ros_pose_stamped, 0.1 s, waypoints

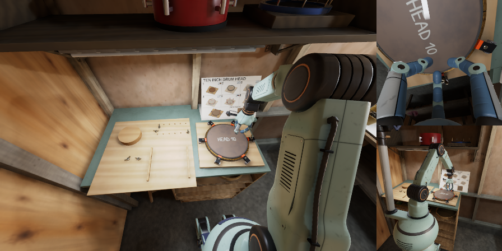R 485 -141 111, -1 0 -100, 64 -77 -1, 27, tips 0 -22 147, 19 15 147, -17 5 145. Base. Head -5 50. Camera 49 203 707, 64 -6 -77, -9 -100 0
pose: {position: {x: 0.4852, y: -0.1405, z: 0.1114}, orientation: {x: -0.940, y: -0.341, z: 0.004, w: 0.001}}
gripper: {position: 0.0269}
thumb: {thumb_x: 0.0000, thumb_y: -0.0221, thumb_z: 0.1467}
index: {index_x: 0.0192, index_y: 0.0148, index_z: 0.1475}
middle: {middle_x: -0.0172, middle_y: 0.0053, middle_z: 0.1453}
base: {forward: 0.0000, left: 0.0000, turn_left: 0.000}
head: {pan: -0.088, tilt: 0.872}

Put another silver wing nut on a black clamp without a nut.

pose: {position: {x: 0.5077, y: -0.0643, z: 0.1090}, orientation: {x: -0.782, y: -0.623, z: 0.001, w: 0.002}}
gripper: {position: 0.0280}
thumb: {thumb_x: 0.0000, thumb_y: -0.0223, thumb_z: 0.1467}
index: {index_x: 0.0187, index_y: 0.0114, index_z: 0.1470}
middle: {middle_x: -0.0187, middle_y: 0.0107, middle_z: 0.1465}
base: {forward: -0.0001, left: 0.0000, turn_left: 0.000}
head: {pan: -0.086, tilt: 0.872}
